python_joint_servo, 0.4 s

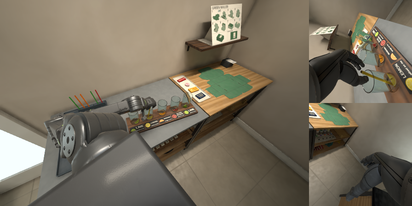R joints 34 121 -28 129 100 -48 28, 387 -390 1310, 0 0 -100, 100 0 0, 81, tips 13 -10 103, 18 89 104, 3 90 105, -11 90 102, -24 88 86. L joints -43 49 23 133 19 -54 16, 363 414 1052, 15 36 -92, -99 13 -11, 24, tips 13 -21 105, 20 -58 106, 5 -58 105, -8 -35 54, -18 -33 49. Torso joints 917. Base. Head 50 48. Camera 102 60 1586, 43 51 -74, 76 -64 0
right.servo_j([0.600, 2.114, -0.485, 2.246, 1.746, -0.844, 0.483])
right.gripper.move(0.081)
right.move_thumb(0.013, -0.010, 0.103)
right.move_index(0.018, 0.089, 0.104)
right.move_middle(0.003, 0.090, 0.105)
right.move_ring(-0.011, 0.090, 0.102)
right.move_little(-0.024, 0.088, 0.086)
left.servo_j([-0.752, 0.851, 0.408, 2.325, 0.330, -0.942, 0.271])
left.gripper.move(0.024)
left.move_thumb(0.013, -0.021, 0.105)
left.move_index(0.020, -0.058, 0.106)
left.move_middle(0.005, -0.058, 0.105)
left.move_ring(-0.008, -0.035, 0.054)
left.move_little(-0.018, -0.033, 0.049)
torso.move(0.917)
base.move(0.000, 0.000, 0.000)
head.move(0.870, 0.839)

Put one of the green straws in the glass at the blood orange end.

left.servo_j([-0.757, 0.859, 0.430, 2.357, 0.346, -0.975, 0.275])
left.move_ring(-0.008, -0.034, 0.055)
left.move_little(-0.018, -0.033, 0.050)
